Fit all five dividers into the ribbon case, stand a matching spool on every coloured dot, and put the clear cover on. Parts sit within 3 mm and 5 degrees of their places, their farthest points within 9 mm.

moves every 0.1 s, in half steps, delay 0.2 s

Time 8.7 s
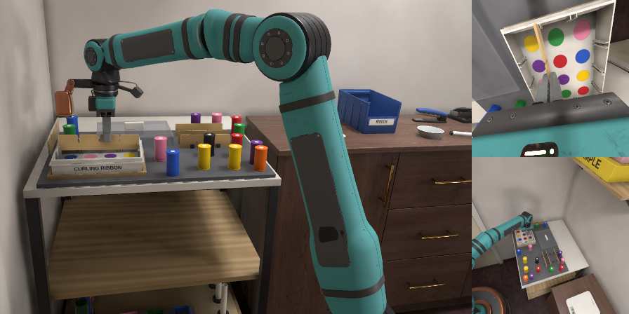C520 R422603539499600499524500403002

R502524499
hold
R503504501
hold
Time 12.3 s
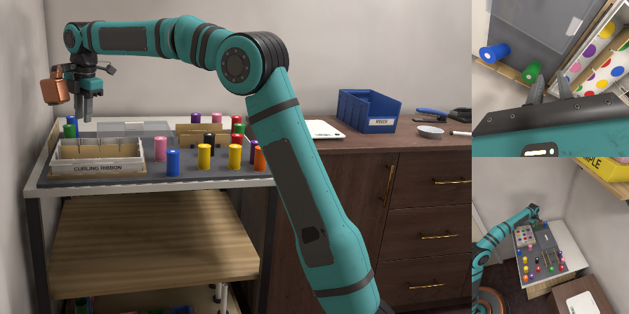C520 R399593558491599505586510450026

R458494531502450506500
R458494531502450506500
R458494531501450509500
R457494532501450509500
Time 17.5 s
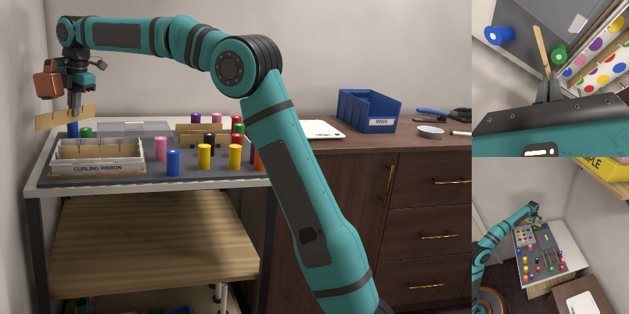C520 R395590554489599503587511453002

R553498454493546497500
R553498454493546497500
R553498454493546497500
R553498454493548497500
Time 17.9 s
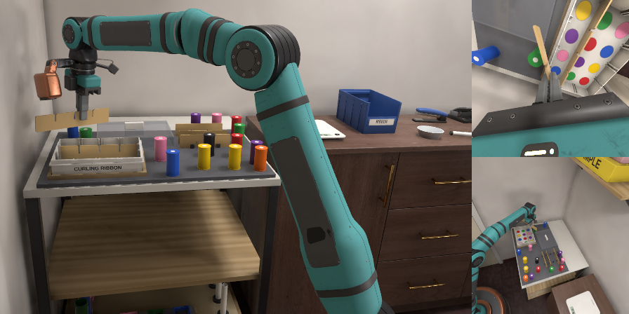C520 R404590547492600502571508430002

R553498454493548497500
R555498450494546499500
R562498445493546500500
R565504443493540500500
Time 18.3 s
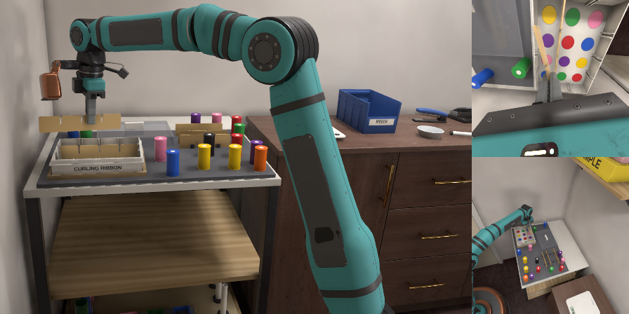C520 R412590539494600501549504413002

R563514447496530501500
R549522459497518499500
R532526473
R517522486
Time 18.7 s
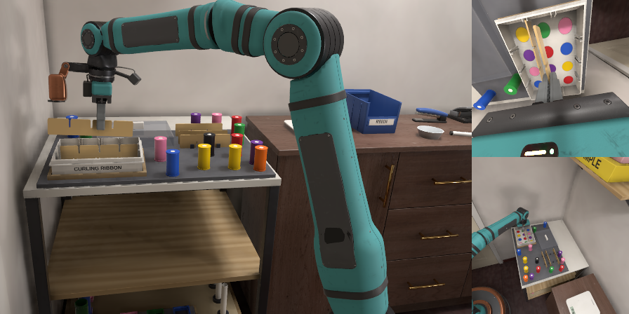C520 R422591530493600499528500404002

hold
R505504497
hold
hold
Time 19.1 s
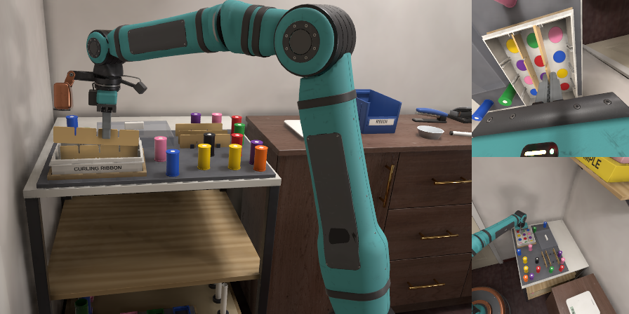C520 R425595526494600498524500403002

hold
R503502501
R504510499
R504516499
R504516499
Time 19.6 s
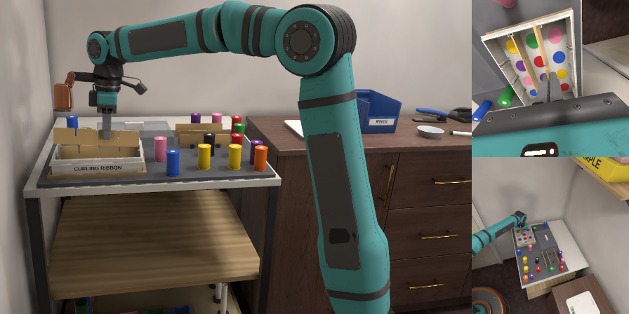C520 R425596526494600498524500403002

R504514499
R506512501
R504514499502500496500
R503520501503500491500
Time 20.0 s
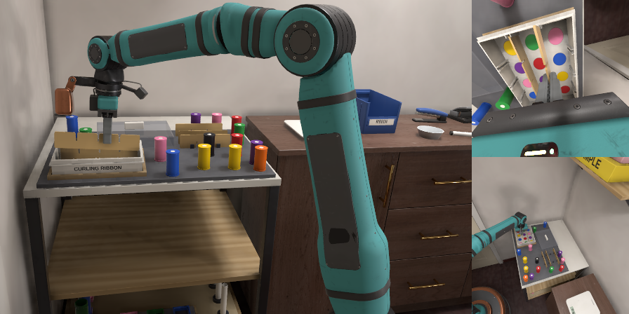C520 R426599526494600498524500403002

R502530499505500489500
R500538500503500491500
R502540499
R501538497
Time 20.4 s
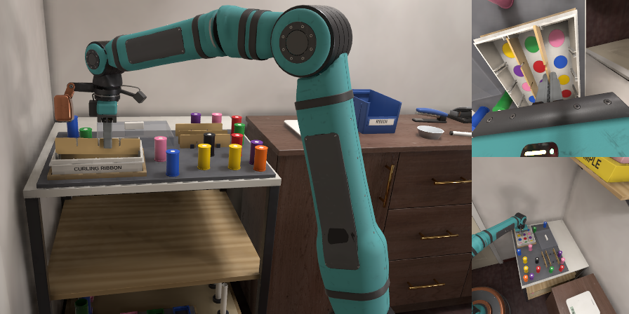C520 R426603526498600500524500403002

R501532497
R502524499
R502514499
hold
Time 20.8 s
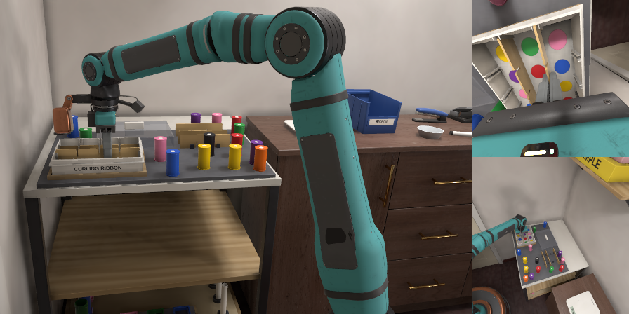C520 R426609526500600500524500403002

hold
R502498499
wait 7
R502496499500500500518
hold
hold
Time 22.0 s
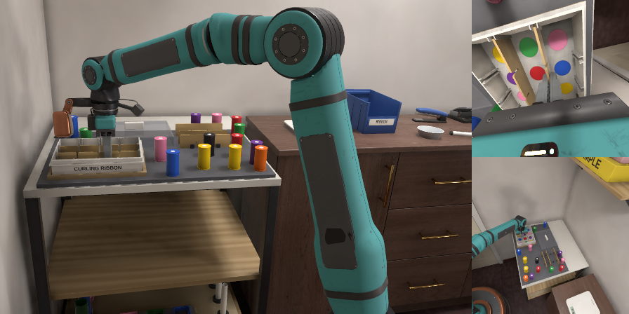C520 R426611526500600500524500403002

hold
hold
R503484501
R503466501
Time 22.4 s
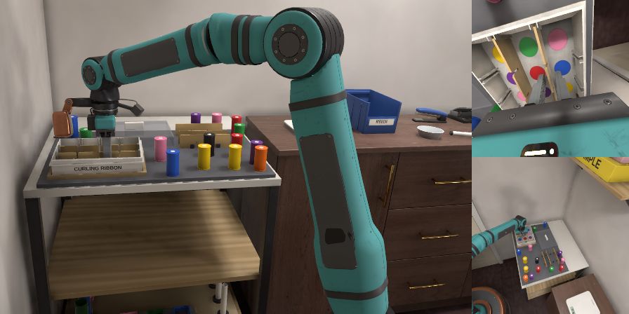C520 R426611526500600500524500403020

R506436501
R507410503
R529410521
R561430550
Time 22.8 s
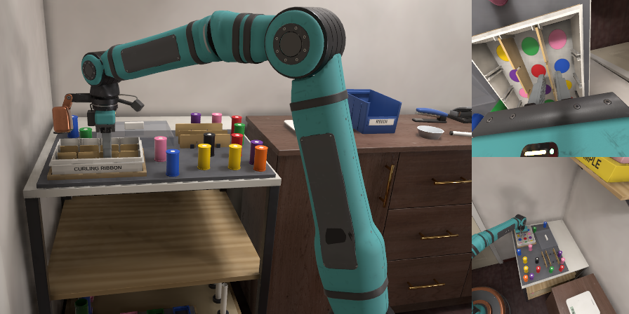C520 R426607526500600500524500403020

R590460579
R607482592
R613496597
R614502596
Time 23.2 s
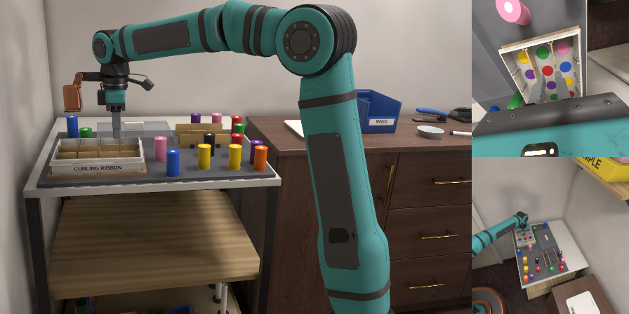C520 R433595533500600500524500403020

R616504598
R616504598
R614504599
R614504599
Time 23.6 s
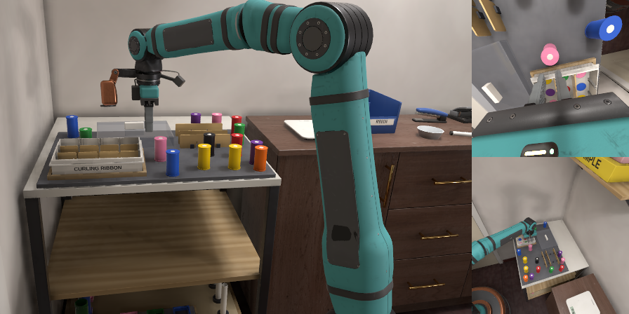C520 R452595548500600500524500403020

R612506596
R607508592
R594516581
R580524567
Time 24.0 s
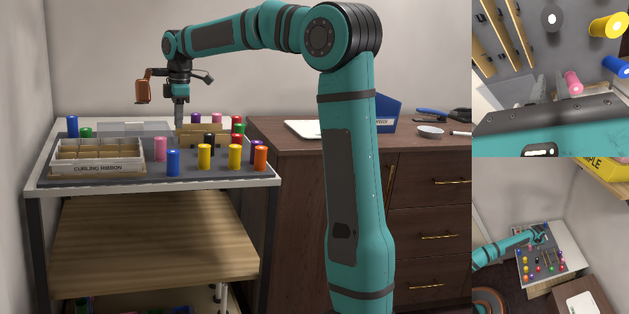C520 R471596564500600500524500403020

R556530546
R535532527
R518524512
R508514504
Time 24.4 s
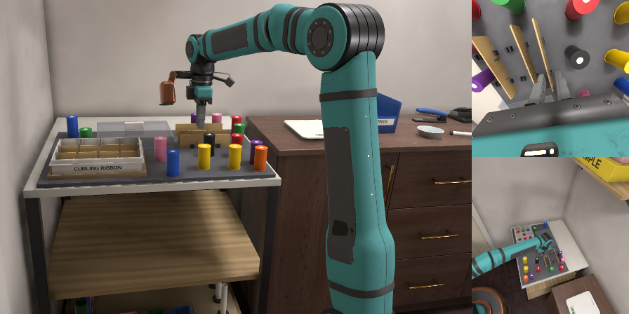C520 R485600576500600500524500403020

hold
hold
hold
R499510498
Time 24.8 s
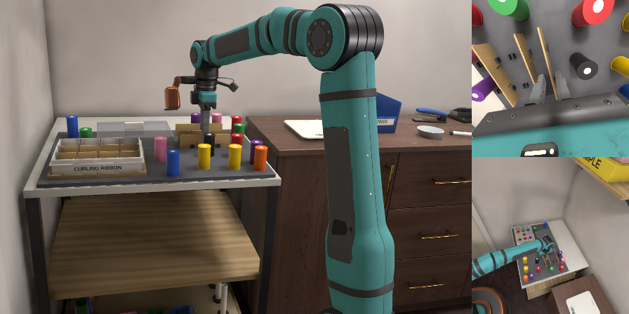C520 R487603578500600500524500403020

R499522498
R499534498
R502540499
R502536499
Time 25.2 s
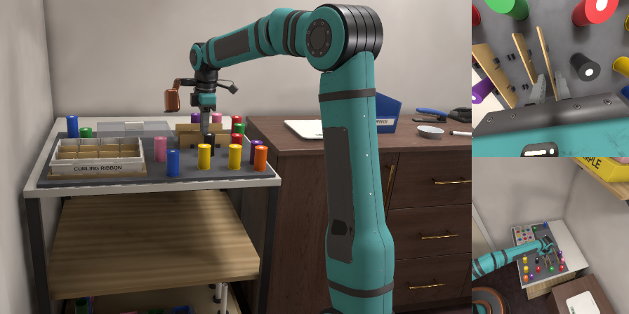C520 R487605578500600500524500403020

R502526499
R502514499
hold
hold
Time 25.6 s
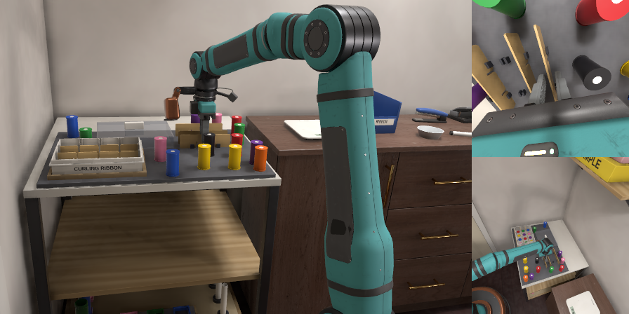C520 R487611578500600500524500403020

hold
hold
R502498499500500500480
hold
hold
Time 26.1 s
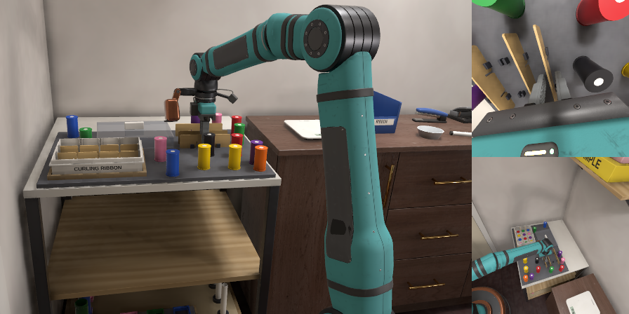C520 R487612578500600500524500403020

hold
R499486498
R499466498
R493442493500502500500
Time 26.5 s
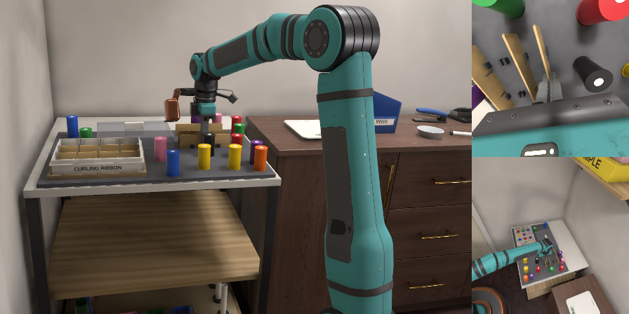C520 R487612578500600500524500403002

R481420486499508503500
R462416473499518503500
R438424460499530503500
R424440450499538503500
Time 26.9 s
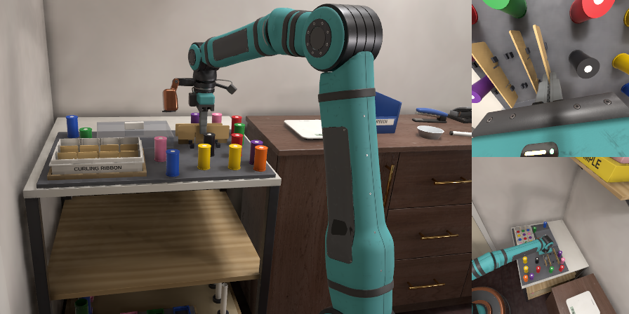C520 R485603577500600500522500402002

R422458449499544503500
R424472450499546503500
R426482452499548503500
R426486452499548503500
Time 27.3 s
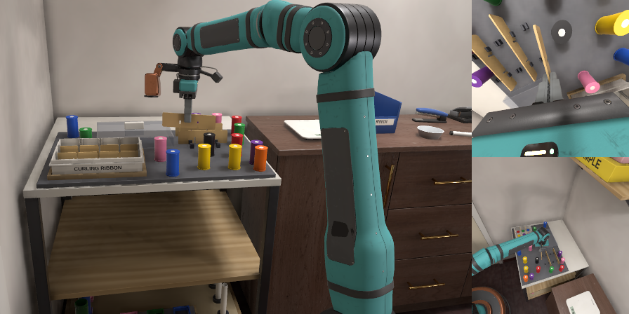C520 R473593570498600500500500400002

R426490452501548504500
R427492450502548503500
R428494452502548503500
R427494450502548503500
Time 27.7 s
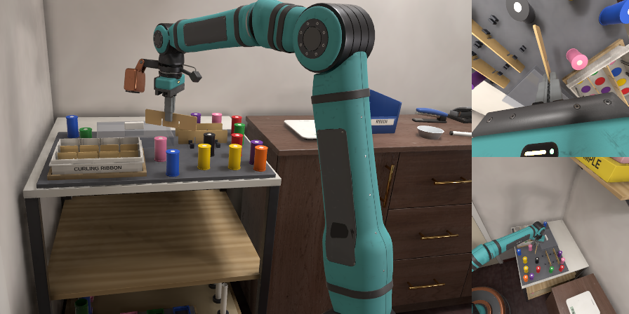C520 R460592562497600501472500404002

R427496453501548504500
R427494453501548504500
R427494453501548504500
R428494452502548503500
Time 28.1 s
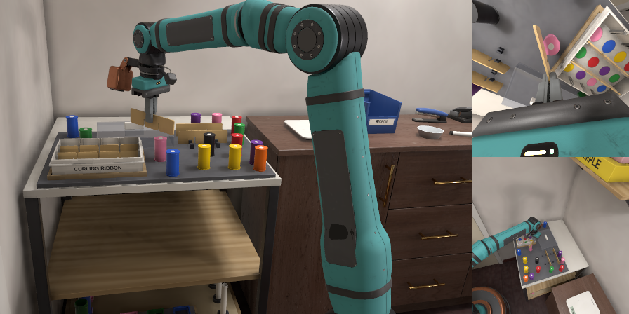C520 R448591555496600503447500415002

R428494452502548503500
R428494452501548502500
R428494452501548502500
R427494453501548502500
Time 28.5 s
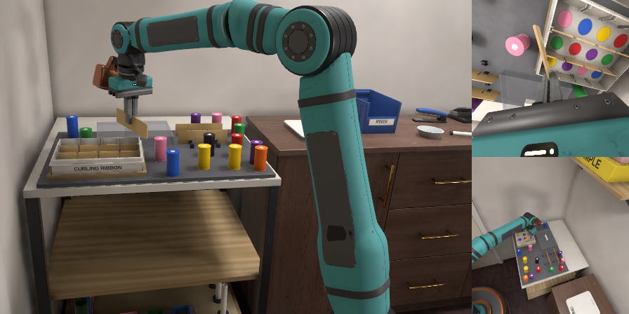C520 R437591548496600505428500431002

R426494452504548502500
R422494449504546502500
R415496444502542503500
R417502446501534502500
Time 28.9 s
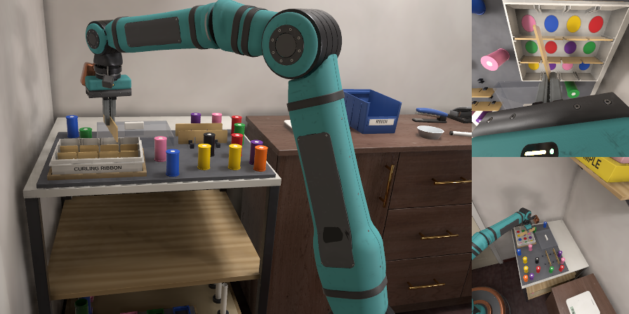C520 R422590540497600507410500456002

R426512449501524502500
R444518461500514500500
R466524475
R484520487
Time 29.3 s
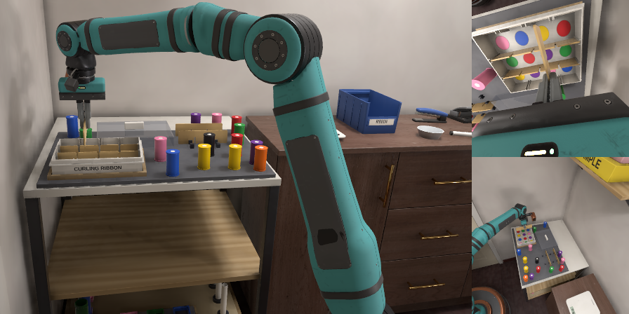C520 R409591531498600509403500474002

hold
hold
hold
hold
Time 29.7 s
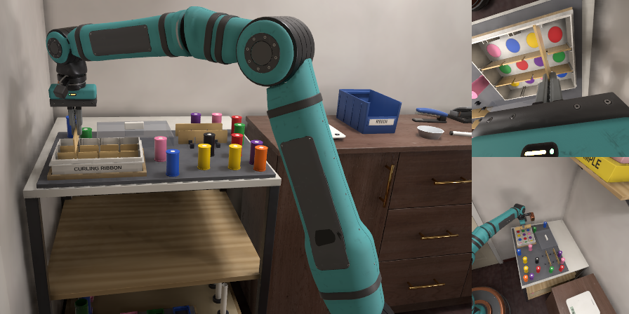C520 R405595529498600509403500476002

R503504501
R503512501
R503518501
R504518499
R505514497
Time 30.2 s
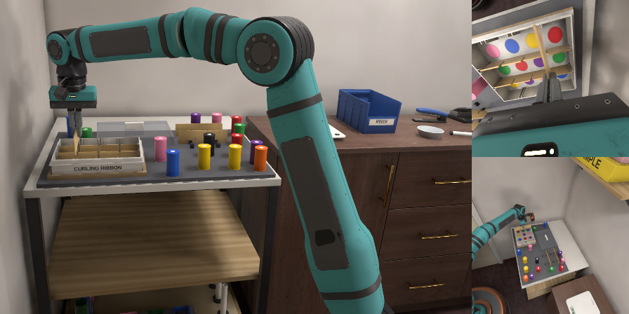C520 R405596529498600509403500476002

R504510495
R502514496493500500500
R502522499486500497500
R501534502485500496500
